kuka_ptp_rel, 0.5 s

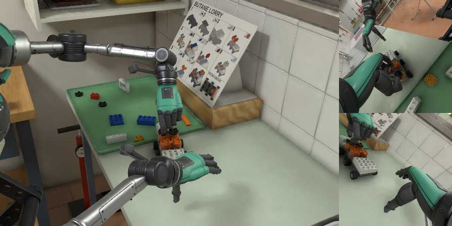R joints 65 55 -73 106 -127 28 -153, 567 -95 65, 26 29 -92, 77 52 38, 96, tips 15 -12 123, 21 106 124, 4 106 125, -13 107 122, -28 104 102. L joints 77 44 -72 79 109 -75 -66, 529 148 72, 1 0 -100, 8 100 0, 12, tips 18 -27 107, 18 -64 108, 7 -45 64, -10 -43 58, -22 -41 52. Torso joints 266. Base. Camera 391 -802 674, 14 86 -49, 99 -16 1

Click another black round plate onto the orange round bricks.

R: PTP_REL {A1 0.07, A2 0.05, A3 0.02, A4 0.03, A5 0.11, A6 0.02, A7 -0.06}
L: PTP_REL {A1 -0.79, A2 8.37, A3 0.23, A4 0.87, A5 5.84, A6 -17.58, A7 -26.97}
L: GRIP(19.0)
L: SET_thumb({thumb_x -0.7, thumb_y 1.5, thumb_z -1.2})
L: SET_index({index_x -0.5, index_y -2.9, index_z 0.0})
L: SET_middle({middle_x -0.6, middle_y 0.5, middle_z 7.7})
L: SET_ring({ring_x 1.1, ring_y 3.7, ring_z 4.8})
L: SET_little({little_x -0.5, little_y 0.3, little_z 4.3})
